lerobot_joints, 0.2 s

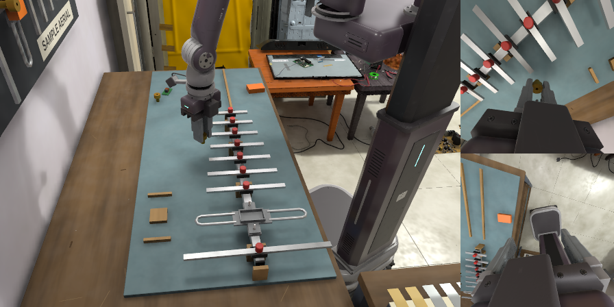R joints -42 37 1 113 0 29 42, 344 67 260, 0 0 -100, 0 -100 0, 94. L joints 87 48 32 81 1 19 107, 81 589 105, 1 -1 -100, -26 96 -1, 21. Torso joints 830. Base. Camera -612 948 667, 65 -42 -63, -53 -85 2
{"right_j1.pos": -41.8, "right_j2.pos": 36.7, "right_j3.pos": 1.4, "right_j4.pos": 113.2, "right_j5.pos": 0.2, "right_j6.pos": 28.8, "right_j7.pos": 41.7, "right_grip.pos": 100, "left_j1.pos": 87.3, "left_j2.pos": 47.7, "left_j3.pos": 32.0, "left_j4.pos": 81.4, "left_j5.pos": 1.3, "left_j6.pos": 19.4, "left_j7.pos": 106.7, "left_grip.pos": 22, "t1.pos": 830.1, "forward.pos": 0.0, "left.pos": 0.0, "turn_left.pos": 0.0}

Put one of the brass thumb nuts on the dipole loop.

{"right_j1.pos": -41.9, "right_j2.pos": 36.6, "right_j3.pos": 1.4, "right_j4.pos": 113.2, "right_j5.pos": 0.1, "right_j6.pos": 28.8, "right_j7.pos": 41.8, "right_grip.pos": 100, "left_j1.pos": 96.1, "left_j2.pos": 48.7, "left_j3.pos": 30.8, "left_j4.pos": 79.5, "left_j5.pos": -0.5, "left_j6.pos": 21.3, "left_j7.pos": 119.6, "left_grip.pos": 0, "t1.pos": 830.1, "forward.pos": -0.1, "left.pos": 0.0, "turn_left.pos": 0.0}
